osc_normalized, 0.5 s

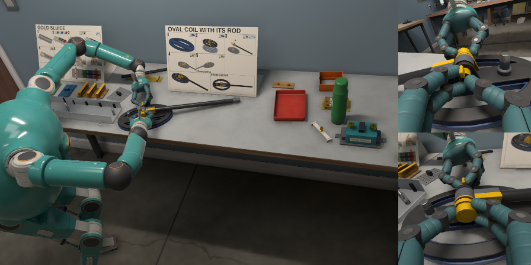R 481 126 54, 8 93 -36, 98 -13 -12, 19, tips 0 -18 145, 12 16 145, -12 20 146. L 490 202 50, -7 -97 -25, -96 13 -24, 0, tips 0 8 141, 12 -12 148, -12 -4 144. Base. Camera 635 -1314 1234, 4 72 -69, 97 -20 -16

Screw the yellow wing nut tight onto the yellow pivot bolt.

[0.002, -0.009, 0.028, -0.002, 0.008, 0.003, 0.57, 0.000, -0.196, 0.083, 0.000, 0.177, 0.070, 0.000, 0.194, 0.075, 0.006, 0.025, 0.004, 0.000, 0.000, 0.000, 0.87, 0.000, 0.163, 0.075, 0.000, -0.215, 0.098, 0.000, -0.136, 0.059, 0.000, 0.000, 0.000]
